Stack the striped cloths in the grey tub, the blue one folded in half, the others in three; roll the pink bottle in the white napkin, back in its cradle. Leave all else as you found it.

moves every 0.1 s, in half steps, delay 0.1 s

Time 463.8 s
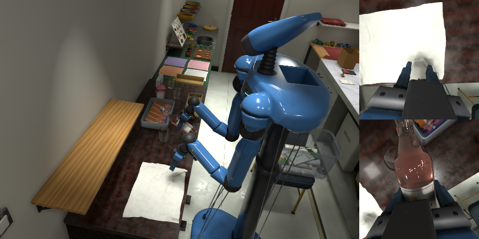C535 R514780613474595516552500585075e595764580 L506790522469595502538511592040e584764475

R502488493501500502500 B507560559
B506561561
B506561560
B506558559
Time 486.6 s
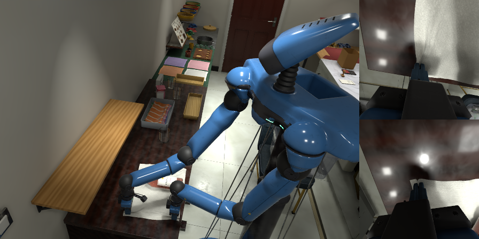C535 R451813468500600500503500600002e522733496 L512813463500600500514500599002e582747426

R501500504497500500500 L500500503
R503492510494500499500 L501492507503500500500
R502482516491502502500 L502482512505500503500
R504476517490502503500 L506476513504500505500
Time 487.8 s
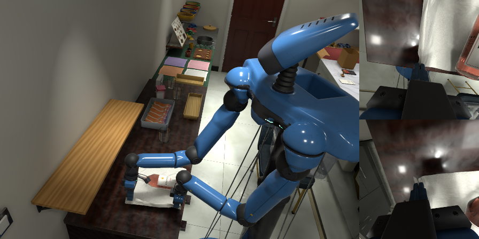C535 R452797479496597475508525596002e533741508 L513797471490599508515493599002e587749425

R503460523484504502500 L505460519506498508500
R503466520486504501500 L504464517505500506500
R502472516487502500500 L501472514504500505500
R502478512490502500500 L500478510502500503500
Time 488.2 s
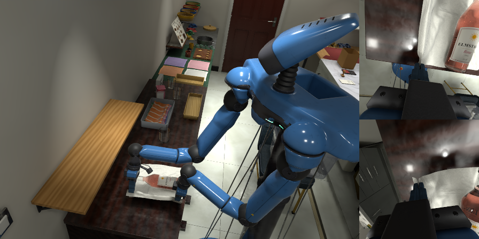C535 R453789484494593464510537592002e536743513 L514789476485598512515490598002e588749425

R501488507 L501488504
R501498502498500501500 L501496502501500502500
hold
hold
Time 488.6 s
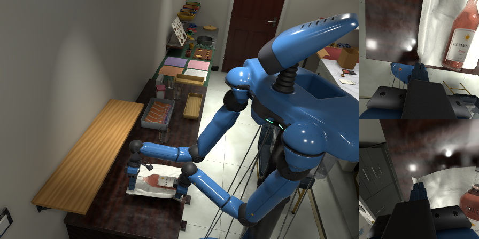C535 R454787485493592460510540591002e537744514 L514787477483598513515489598002e588749426

hold
B499499500
B497494500
B493486500
R501498504 B489479500
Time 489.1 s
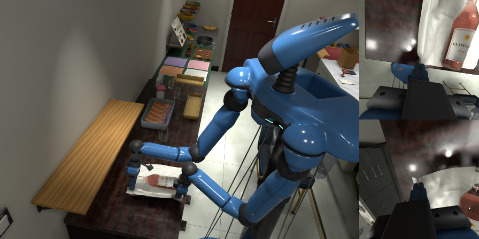C535 R454787486493592461510540591002e537744515 L514787477483598514515489598002e589749427

B485472500
B483467500
B481463500
B480462500
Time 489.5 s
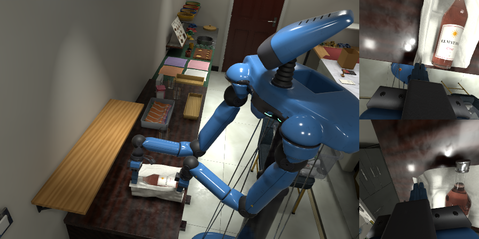C535 R456787499493592461510540591002e539744528 L517787490483598514515489598002e591749439

B480462500
B481464500
B483467500
B485472500
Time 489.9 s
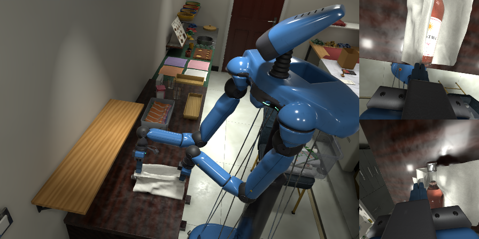C535 R459787518493592460510540591002e543744547 L520787509483598513515489598002e594749458

B488478500
B492485500
B497492500
hold
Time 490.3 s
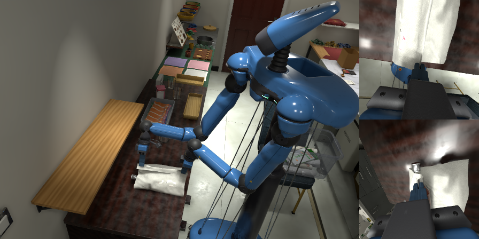C535 R462787531493591460510541591002e545744559 L522787522483598513515490598002e596749470

hold
hold
hold
hold
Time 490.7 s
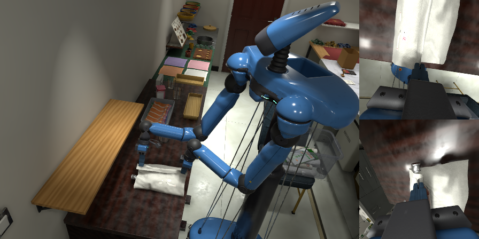C535 R461787529493592461510540591002e545744559 L522787521483598514515489598002e596749470

hold
hold
hold
hold
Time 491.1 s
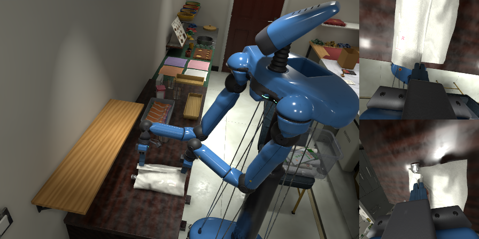C535 R461787530493592460510540591002e545744559 L522787522483598513515489598002e596749470

hold
hold
hold
R502506509 L502506509
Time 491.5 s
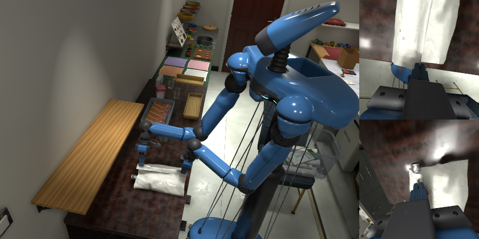C535 R461787530493592461510540591002e545744559 L522787521483598513515489598002e596749470

R503514513502500499500 L503514513497500500500
R504518517 L502518516494500499500
R504520517503502500500 L504522517
R504524515503502500500 L502522516497500500500
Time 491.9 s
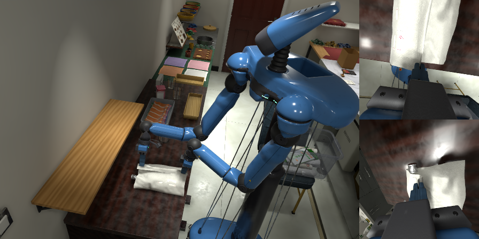C535 R462789532493592461511539591002e545744559 L522790523484598511515491599002e596749471

R503526513504500499500 L504524512494500499500
R502528509504500499500 L502528506492500499500
R500528503507500499500 L500530503492500499500
R500530500507500499500 L501530502494500499500
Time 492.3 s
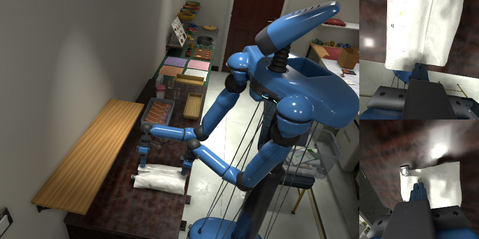C535 R462795535493593464511537592002e546744560 L523795526484598507515495599002e595748473

R500530500507500499500 L501528502494500499500
R502526499507500499500 L500524497
R500522497506500498500 L500520497
R499520496504500499500 L499518496500500497500
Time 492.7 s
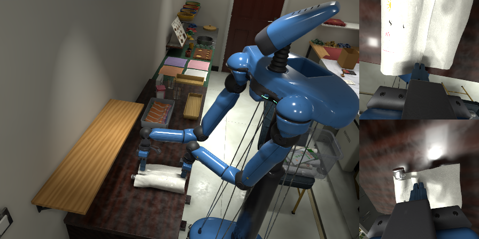C535 R462803535494595470512531594002e545744559 L523802526485599503515500599002e594748474

R499518496504500499500 L498516494
R499514496504500499500 L498512494
R499510496 L502510496
hold
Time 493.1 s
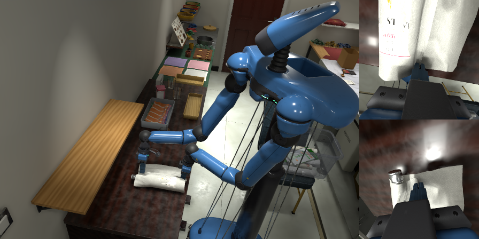C535 R462806534495596472512528595002e544743558 L523805525486599503514499599002e594748474

L502502499
R501500502
L500500500
hold
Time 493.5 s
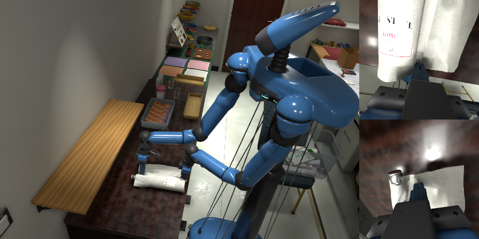C535 R462807534495596473512528595002e544743558 L523806525486599503515499599002e594748474

hold
R501500502503500500522 L500500500499500496515
R502500506 L500500503498500494500
R502498509 L501500504499500496500
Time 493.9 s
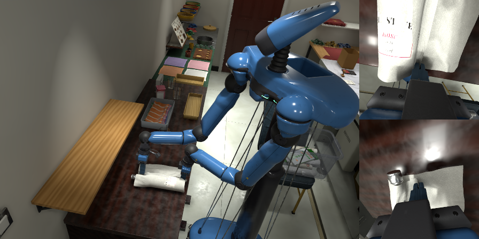C535 R462807534495596474512527596002e544743558 L523806525488599502514499599003e593748474

R502498512 L501500504
R503498510 L499498506500500497500
R503496510 L499496506
R503488510 L498488504
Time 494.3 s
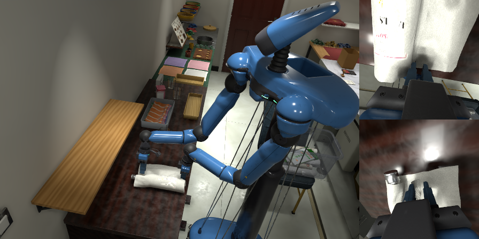C535 R463806537495596474512527596024e545744559 L522806526490600502515499599017e591747476

R502478512 L498478504
R502468509 L497468502
R502462506500500500505 L496462501
R502458503 L495458494501500502500
